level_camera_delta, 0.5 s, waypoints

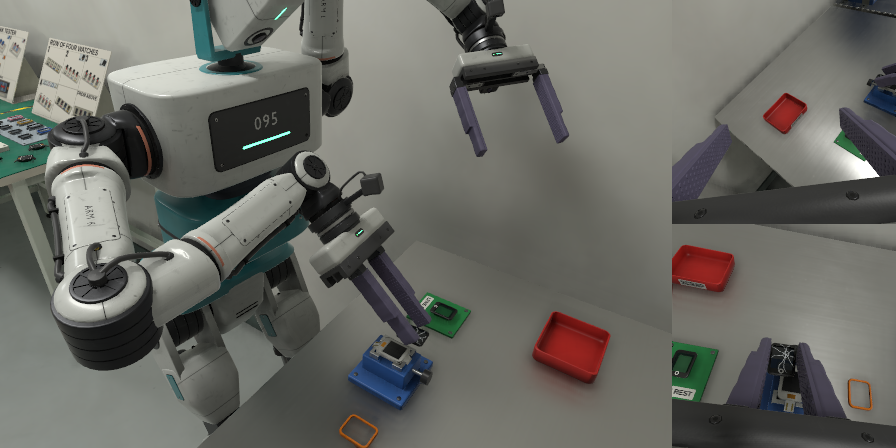R 113 463 488, 61 69 -39, -54 1 -84, 31. L 301 277 720, 21 63 -75, -98 11 -18, 128. Base. Camera 556, 0 52 85, 100 -1 0

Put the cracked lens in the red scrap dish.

R687503530498447495490 L500500500 B500500500
